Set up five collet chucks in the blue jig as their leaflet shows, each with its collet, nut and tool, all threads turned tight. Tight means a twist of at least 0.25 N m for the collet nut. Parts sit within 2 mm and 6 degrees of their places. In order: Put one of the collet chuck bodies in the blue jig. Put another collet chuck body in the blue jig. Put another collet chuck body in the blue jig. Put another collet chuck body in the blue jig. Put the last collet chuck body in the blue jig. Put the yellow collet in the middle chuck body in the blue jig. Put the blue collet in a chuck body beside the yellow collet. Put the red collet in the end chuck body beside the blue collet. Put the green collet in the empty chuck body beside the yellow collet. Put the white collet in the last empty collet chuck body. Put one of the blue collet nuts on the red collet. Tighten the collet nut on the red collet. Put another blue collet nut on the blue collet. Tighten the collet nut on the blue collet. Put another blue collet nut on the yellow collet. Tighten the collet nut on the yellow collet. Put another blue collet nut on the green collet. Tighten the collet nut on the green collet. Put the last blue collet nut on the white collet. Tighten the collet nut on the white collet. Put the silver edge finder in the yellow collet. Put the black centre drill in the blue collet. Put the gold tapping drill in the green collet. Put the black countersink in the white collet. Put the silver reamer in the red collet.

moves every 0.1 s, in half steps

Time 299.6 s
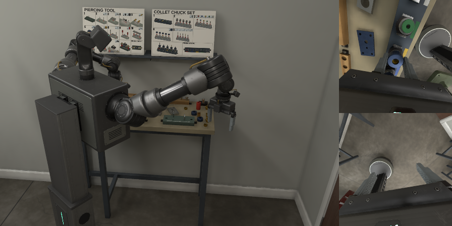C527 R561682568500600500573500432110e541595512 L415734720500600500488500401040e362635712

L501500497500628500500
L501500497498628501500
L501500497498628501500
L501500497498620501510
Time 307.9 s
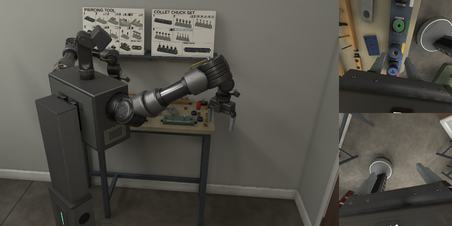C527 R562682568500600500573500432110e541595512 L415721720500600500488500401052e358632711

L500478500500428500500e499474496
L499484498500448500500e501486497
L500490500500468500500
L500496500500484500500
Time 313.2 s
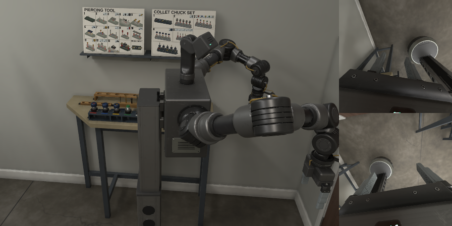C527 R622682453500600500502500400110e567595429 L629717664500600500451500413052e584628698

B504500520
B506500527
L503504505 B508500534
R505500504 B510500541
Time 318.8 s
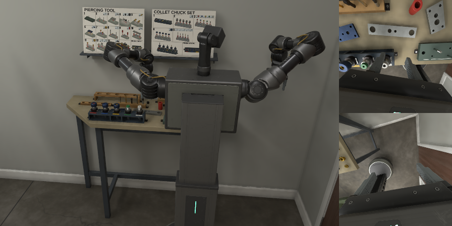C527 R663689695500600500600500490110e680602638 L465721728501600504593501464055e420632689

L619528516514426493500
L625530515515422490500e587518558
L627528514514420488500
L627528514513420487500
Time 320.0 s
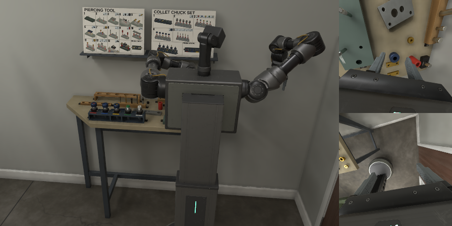C527 R663689695500600500600500490110e680602638 L540739738503594533530467590055e480650712

L565516507508458483500
L538518506499472488500
L516526506485484496500
L504534509469492501500
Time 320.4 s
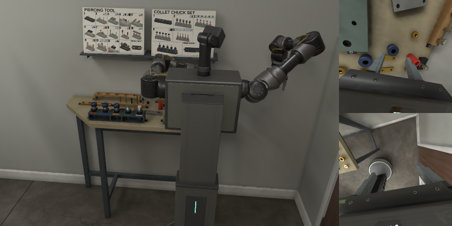C527 R663689695500600500600500490110e680602638 L547743739503595530511470595055e489655711

L499538510457498505500
L501534509455500504500e547516490
L502526506462500504500e557504488
L501516504475500502500e545498489
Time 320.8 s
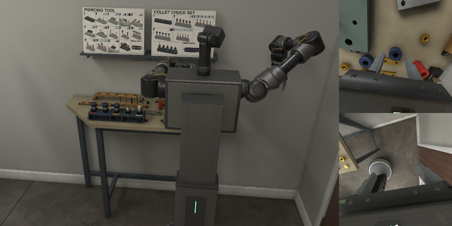C527 R663689695500600500600500490110e680602638 L547749741500600503511497599055e497658710

Le522496493
hold
hold
hold
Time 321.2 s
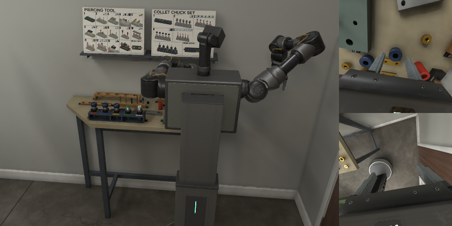C527 R662689695500600500600500490110e680602638 L547750741500600500511500599055e500658709

L500510500
L501522497
L501530497
L500528500502500499500
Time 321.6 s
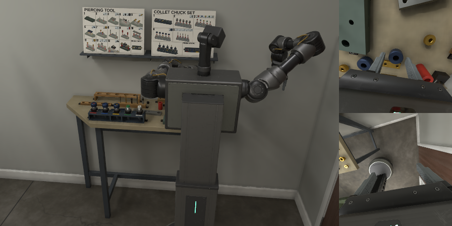C527 R663689695500600500600500490110e680602638 L547754741500600500511500599055e501660709

L498524501
L497520499
L499514498
L500506500
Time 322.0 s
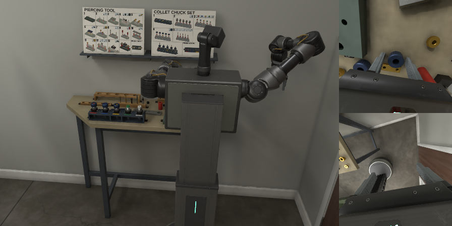C527 R663689695500600500600500490110e680602638 L547757741500600500511500599055e501663709

hold
L498498501500500500460
L500498500500500500460
L500498500500500500460
L500500500500500500460
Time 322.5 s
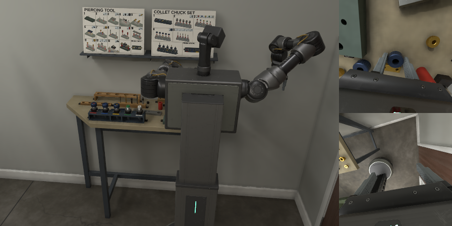C527 R663689695500600500600500490110e680602638 L547757741500600500511500599041e501663709

L500500500500500500490
L500500500500500500490
L500500500500500500490
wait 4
L499480498
L498460501504500499500
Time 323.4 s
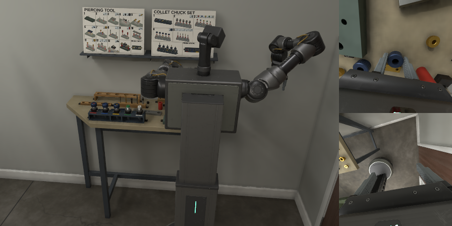C527 R663689695500600500600500490110e680602638 L547757741500600500511500599040e501663709

L498440508525500498500
L498432511547500495500
L489432509555494492500
L476440504545488492500
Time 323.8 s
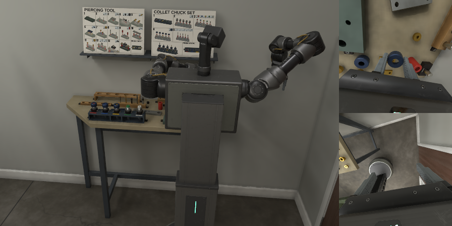C527 R663689695500600500600500490110e680602638 L546744743502597525510475596040e490654711

L451460495522474490500e438472505
L425474488503462486500e418480504
L397482480491450482500e395486501
L383480477486444483500e387472494
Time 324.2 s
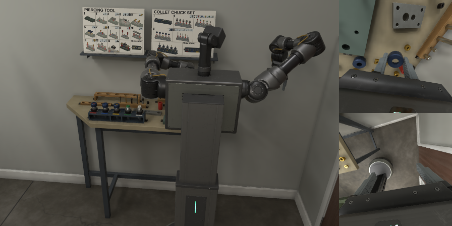C527 R663689695500600500600500490110e680602638 L534738741504594534485467593040e475650712

L373482472483440482500e383472487
L372480470484438484500e377478479
L372480470484438484500e375488471
L373482472486438486500e383480462
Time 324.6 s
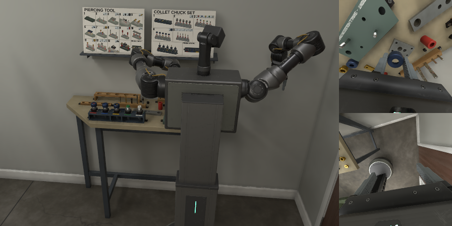C527 R662689695500600500600500490110e680602638 L509734735503596526445480581040e452646708

L374480474484438487500e391466455
L374480474485436488500e391472448
L376478472485436488500e397484444
L375480471484436491500
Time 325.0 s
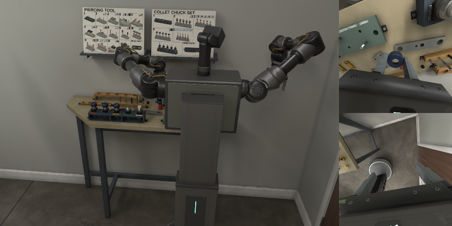C527 R663689695500600500600500490110e680602638 L485730730502598518415492552040e430641698

L373480472486436493500
L373482472487436494500e416484431
L373484472487436494500e423482429
L376488472486438497500e429490430
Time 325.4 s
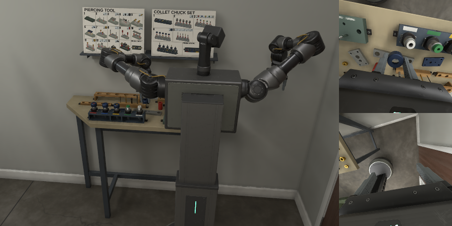C527 R662689695500600500600500490110e680602638 L460727724501600509401500511040e413639684

L382492475486440497500e442506438
L393494477489444498500e449508442
L413500481491454501500
L436506487494466502500
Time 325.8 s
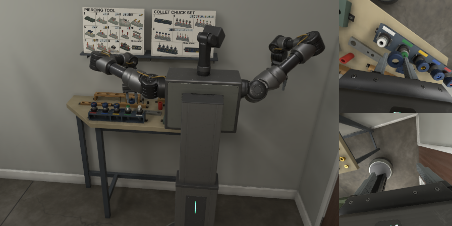C527 R662689695500600500600500490110e680602638 L439726719501600502403502474040e402640673

L463514491497482502500
L483520497498492501500
L494516499
hold
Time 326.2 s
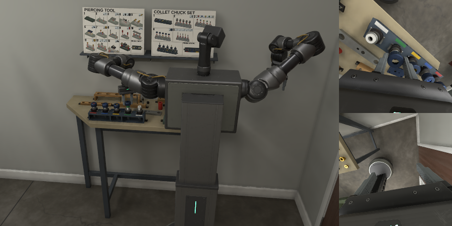C527 R663689695500600500600500490110e680602638 L434729718500600500406500466040e401642671

L500502500
hold
hold
L503506501
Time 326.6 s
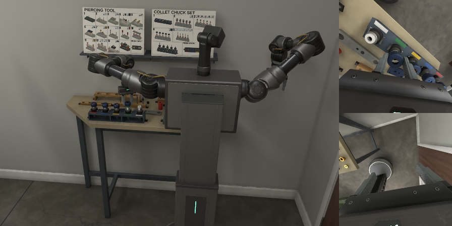C527 R662689695500600500600500490110e680602638 L434729718500600500406500466040e401642671

L503514501
L502516499
L500514500
L500512500
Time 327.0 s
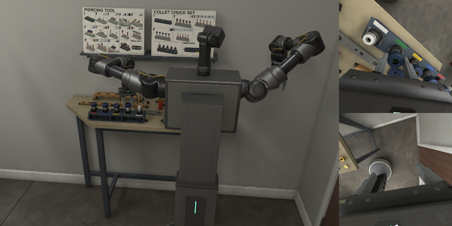C527 R662689695500600500600500490110e680602638 L434732718500600500406500466040e401643672

L500510500
L500506500
hold
hold
hold
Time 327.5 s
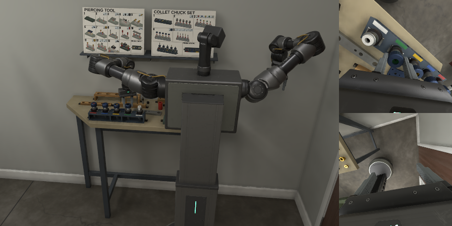C527 R663689695500600500600500490110e680602638 L434733718500600500406500466040e401644672

L500502500500548500500
L500504500500596500500e499492498
L500504500500626500500
L500504500500628500500
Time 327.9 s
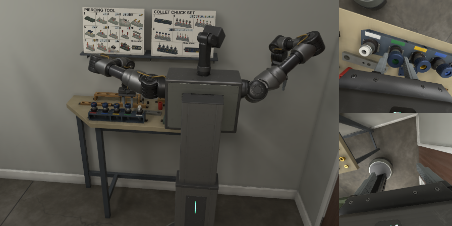C527 R663689695500600500600500490110e680602638 L434733718500600500401500515040e402643672

L500504500500628500500e504490502
L502504499500628500500
L502504499500630500500
L502504499500630500500
